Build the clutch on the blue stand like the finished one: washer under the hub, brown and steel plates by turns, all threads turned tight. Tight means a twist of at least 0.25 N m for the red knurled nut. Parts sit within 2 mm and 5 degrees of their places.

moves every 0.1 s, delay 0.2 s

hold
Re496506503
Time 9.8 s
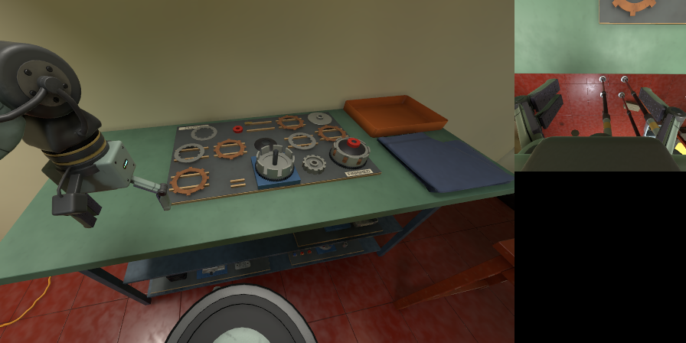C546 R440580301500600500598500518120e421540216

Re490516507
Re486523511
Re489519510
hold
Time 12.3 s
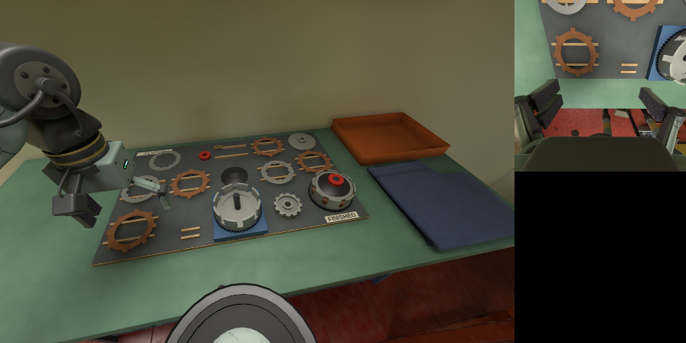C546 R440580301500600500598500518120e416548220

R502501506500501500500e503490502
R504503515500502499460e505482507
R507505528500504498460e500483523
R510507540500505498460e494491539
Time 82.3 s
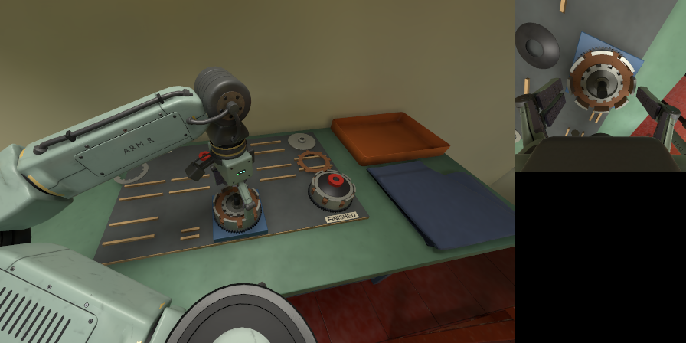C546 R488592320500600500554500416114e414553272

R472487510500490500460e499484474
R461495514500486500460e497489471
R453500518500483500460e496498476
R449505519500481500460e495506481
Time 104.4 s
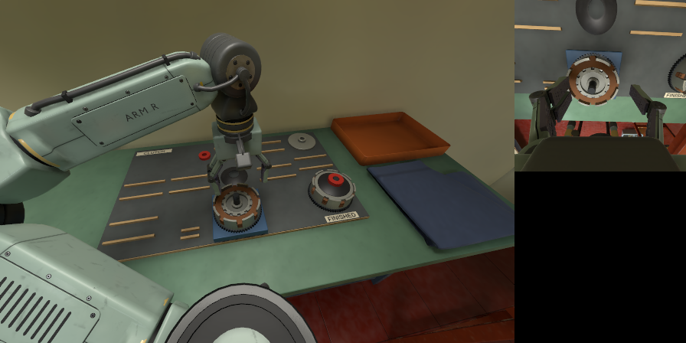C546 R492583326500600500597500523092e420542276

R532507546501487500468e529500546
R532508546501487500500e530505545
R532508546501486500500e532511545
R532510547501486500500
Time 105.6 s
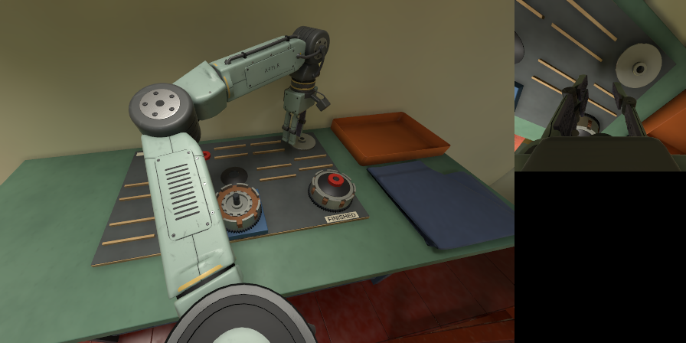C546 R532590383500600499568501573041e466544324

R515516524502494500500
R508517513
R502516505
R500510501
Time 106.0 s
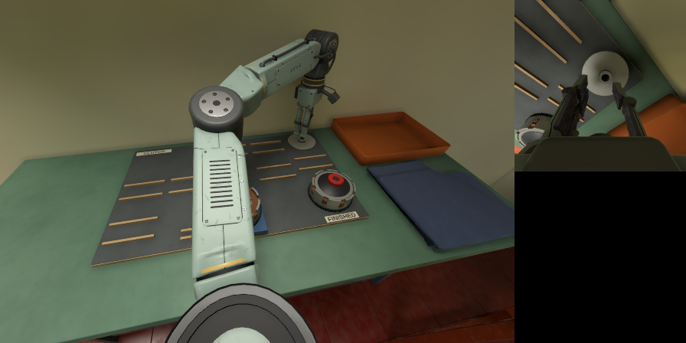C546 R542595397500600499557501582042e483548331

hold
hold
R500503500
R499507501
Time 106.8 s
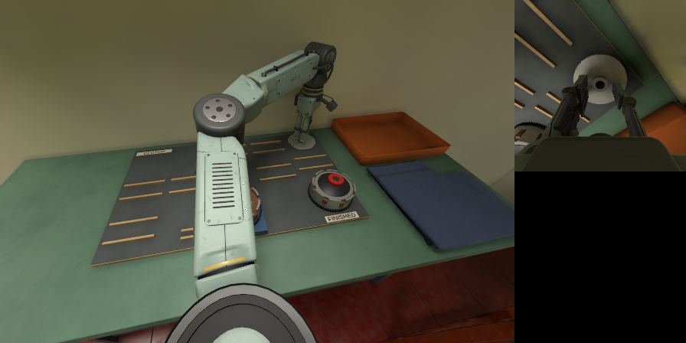C546 R543602399500600500557500582041e483552332

R500503500
hold
R500500500500500500478
hold
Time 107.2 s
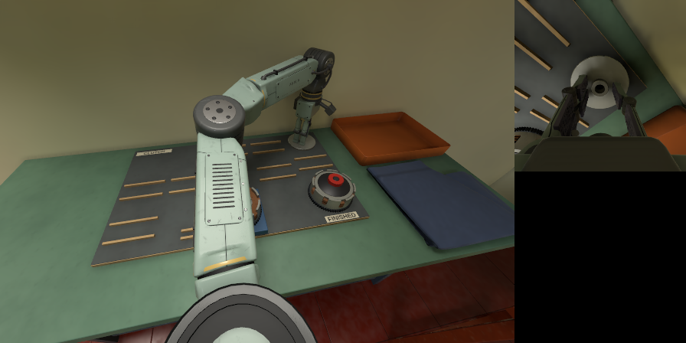C546 R543604399500600500557500582042e482553332

hold
hold
hold
hold
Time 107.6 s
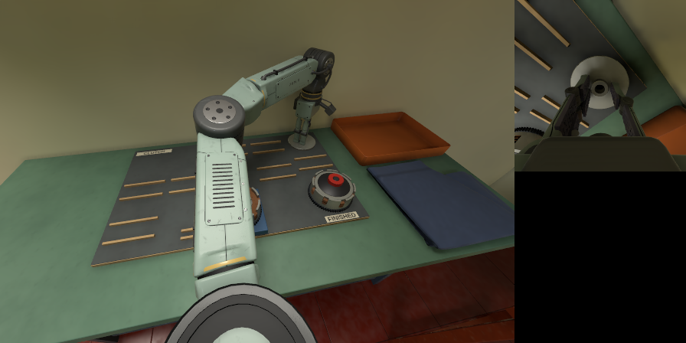C546 R543604399500600500557500582031e482553332

hold
hold
R500499500
R500494500
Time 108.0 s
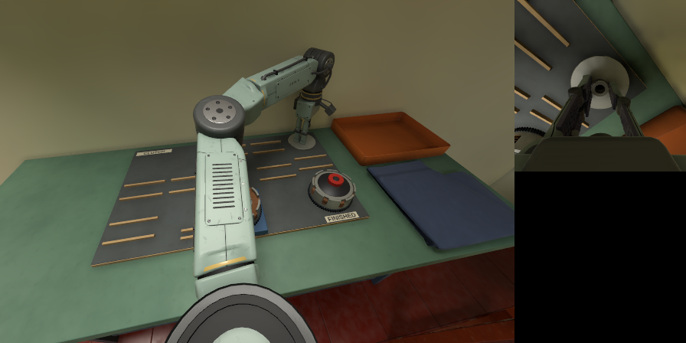C546 R543604399500600500557500582028e482553332

R499486499
R495479493
R490476486
R482480474e470483487
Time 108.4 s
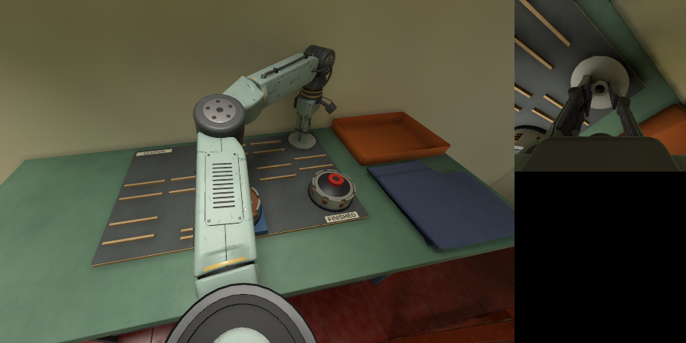C546 R543602399500600500557500582028e483552332

R474485463e456483481
R469488456e451485477
R469488454e453487474
R469488454
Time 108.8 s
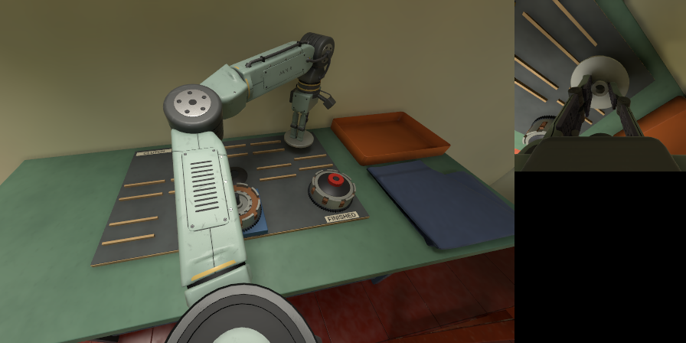C546 R536594389500600501557499582028e470545327

R468488453498500500500e457502475
R468487453e458506474
R468488453e460502470
R468488454e464497466
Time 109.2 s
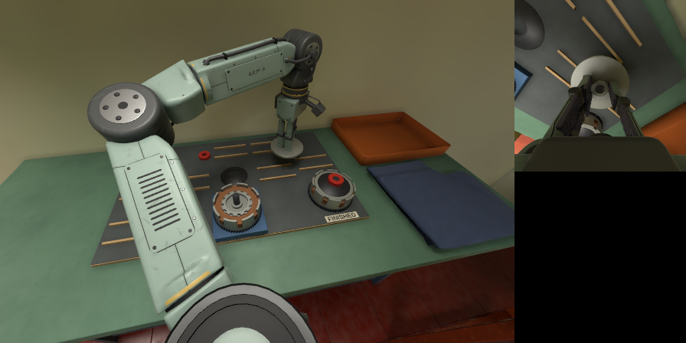C546 R522589370500600501557499582028e451542316

R468488453e465498463
R468488454e467499461
R468488454
R467490452e470501455
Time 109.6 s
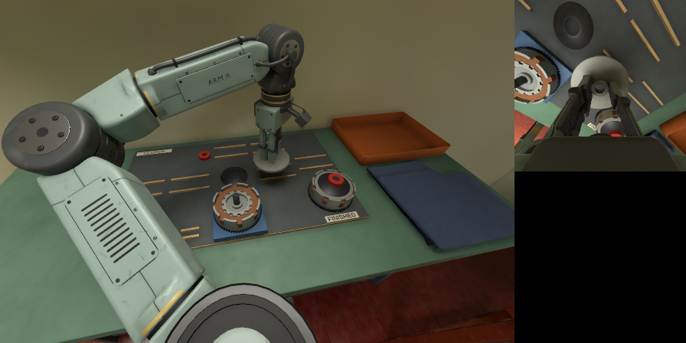C546 R509584350500600501557499582028e435542301

R468492454e474499451
R472495459e478502455
R476497465
R485503477
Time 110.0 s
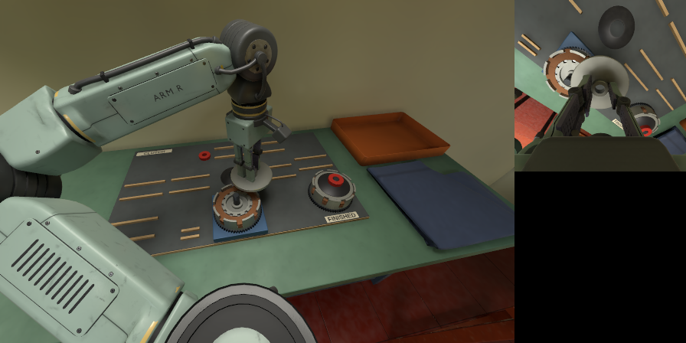C546 R495580330500600501557499582028e422542282

R493507489
R498505496
R499502499
hold
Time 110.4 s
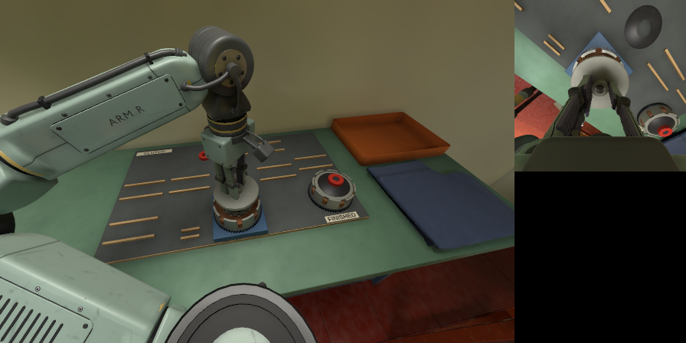C546 R488581320500600500557500582028e417545271

hold
hold
R500500501
R500502501
R500505500
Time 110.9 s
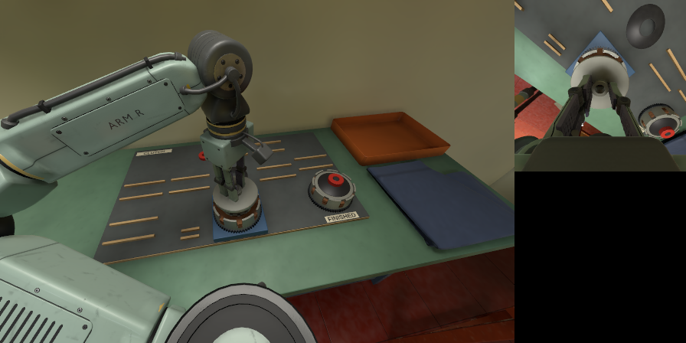C546 R488581320500600500557500582028e416545271

R500506500
R500505500
R500505500
R500505500
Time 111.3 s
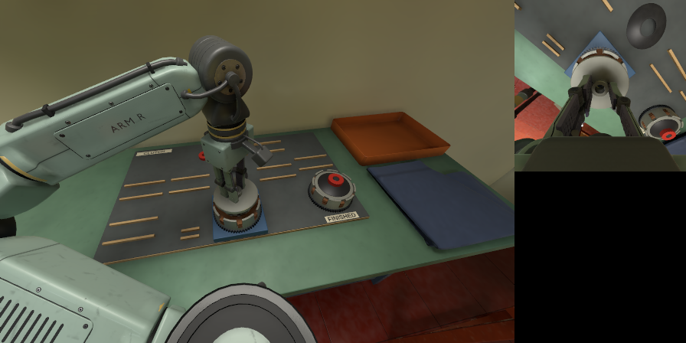C546 R488583320500600500557500582028e416546271

R500505500
R500505500
R500505500
R500505500
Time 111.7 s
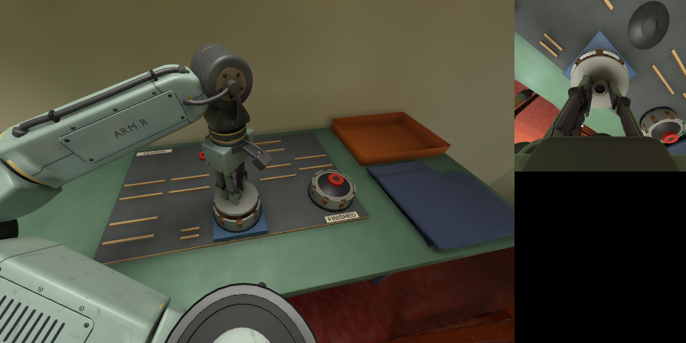C546 R488586320500600500557500582028e416547271

R500505500
R500505500
R500505500
R500505500
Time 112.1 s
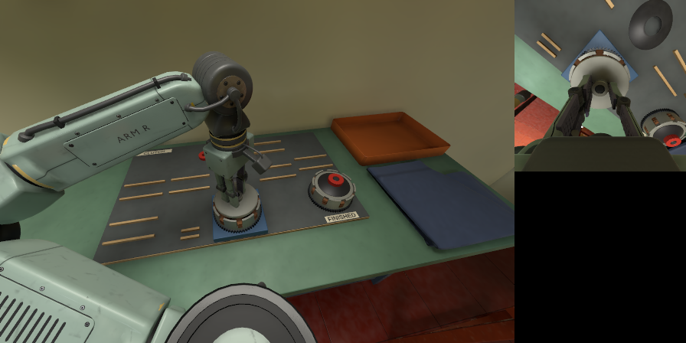C546 R488588320500600500557500582028e415548271

R500505500
R500504500
hold
hold
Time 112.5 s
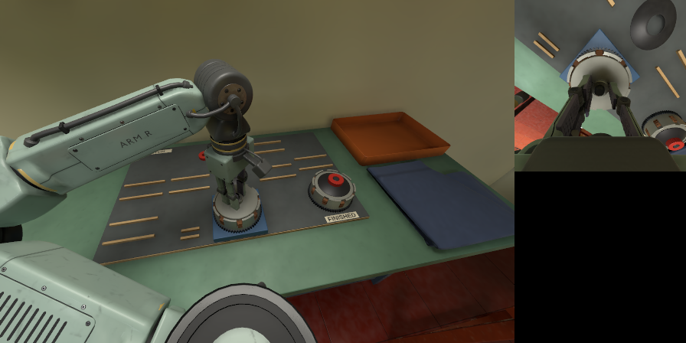C546 R488590320500600500557500582028e415550271

hold
R500500500500500500512
hold
hold
hold
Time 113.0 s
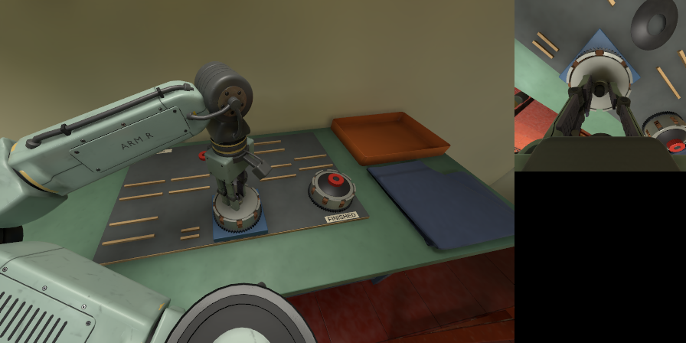C546 R488591320500600500557500582029e415550271

hold
hold
R500497500500500500496
R500492499
R500485501
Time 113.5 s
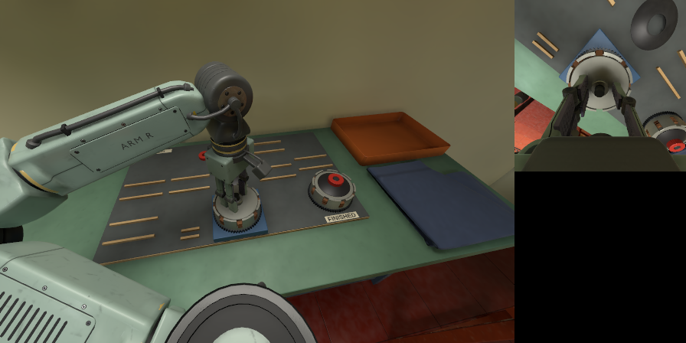C546 R488591320500600500557500582040e415550271

R499480504
R498482512500494500500
R496489523500485500500
R494499535500476500500
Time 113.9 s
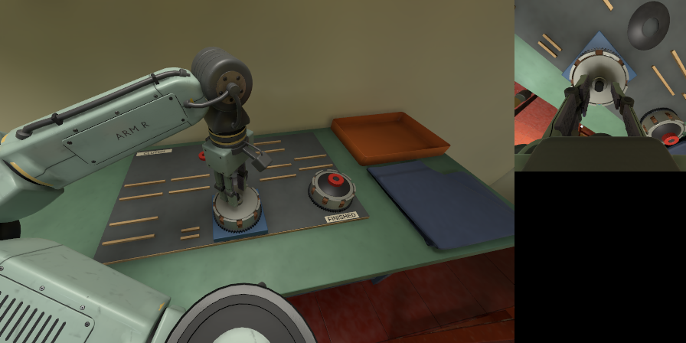C546 R488585320500600500557500582036e416547272

R493509543500469500500e511484511
R493517545500466500500
R493523540501467500500
R494529531501470500500e501513518
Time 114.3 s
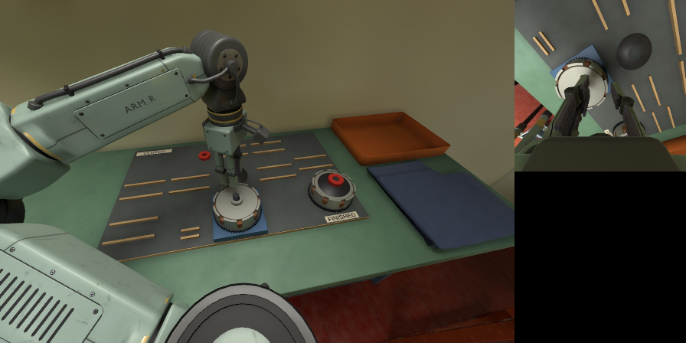C546 R486584334500600499528501596036e420541276

R497533519501477500500e497521515
R499530509501486500500
R500522503
R500512501
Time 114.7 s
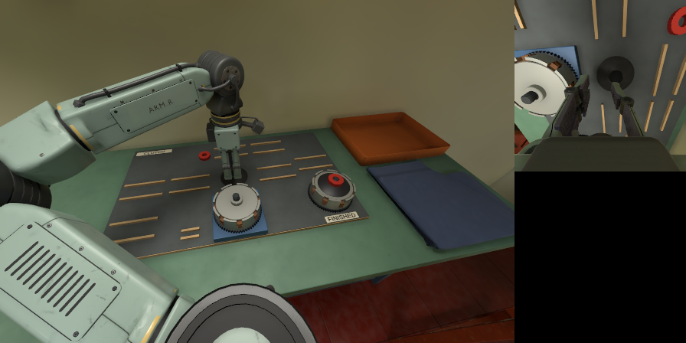C546 R483595347500600499487501599036e421544283

R500505500
hold
hold
hold
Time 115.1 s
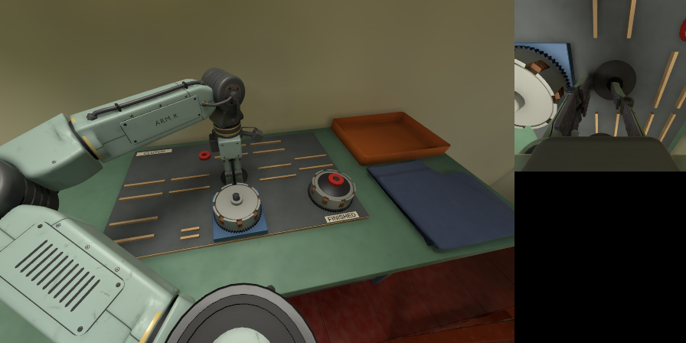C546 R483601348500600500482500598036e420547283

R501504500
R501508500
R501510499
R500511499
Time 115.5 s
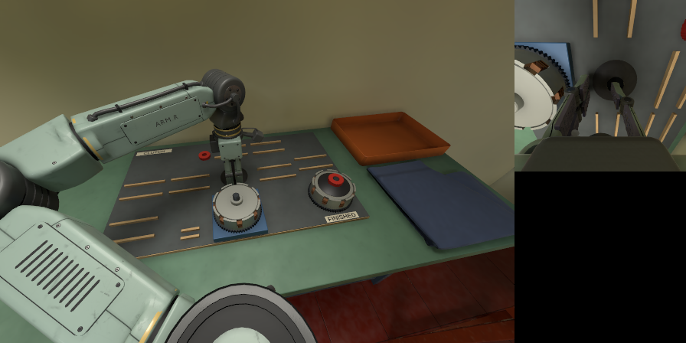C546 R484602348500600500482500598036e420547283

R500509500
R500506500
R500503500
hold
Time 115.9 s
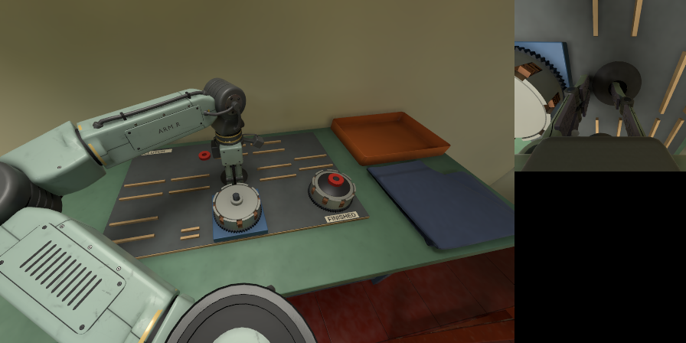C546 R484606348500600500482500598036e420549284

hold
R500500500500500500464
hold
hold
hold
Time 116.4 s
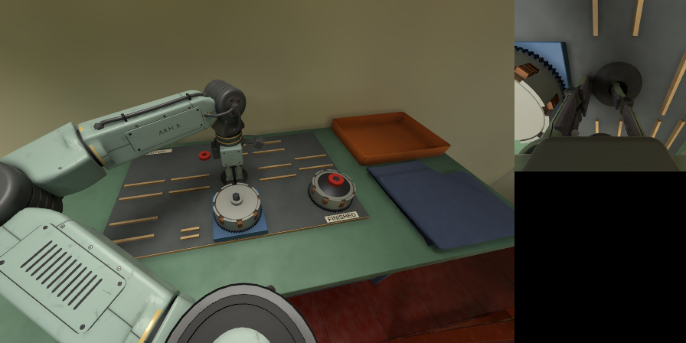C546 R484607347500600500482500598034e420550284

hold
hold
hold
hold
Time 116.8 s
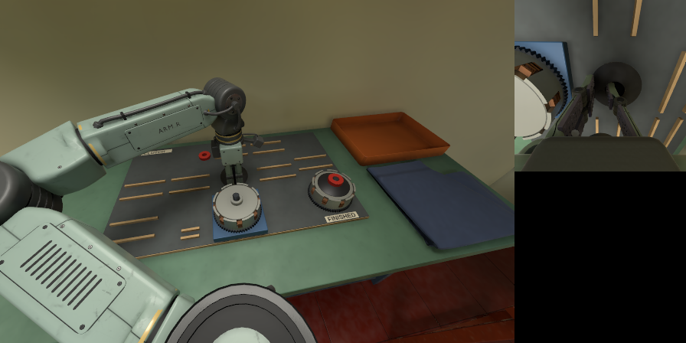C546 R484606348500600500482500598018e420549284

hold
hold
R500507500
R500505499
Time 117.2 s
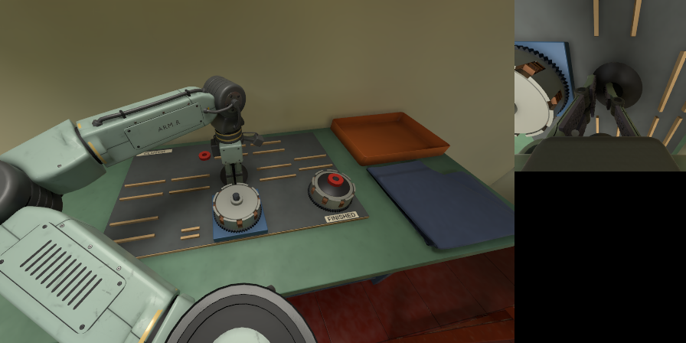C546 R484605348500600499482501598013e420549284

R500503499
R500501499
R500499500
R500498500
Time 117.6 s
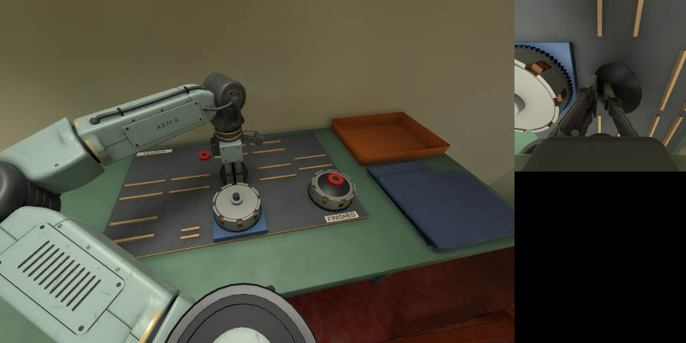C546 R484603346500600499482502598007e420548284

R500494499
R500487499
R500478500
R500467500e506483497
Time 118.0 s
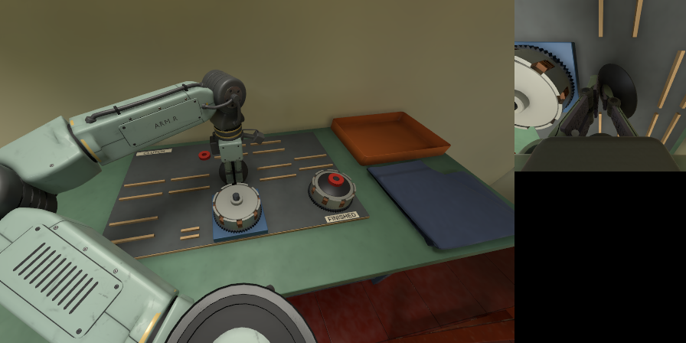C546 R484601346500600500482500598005e420548283

R499461500e507480496
R497466499
R488478497
R475489495
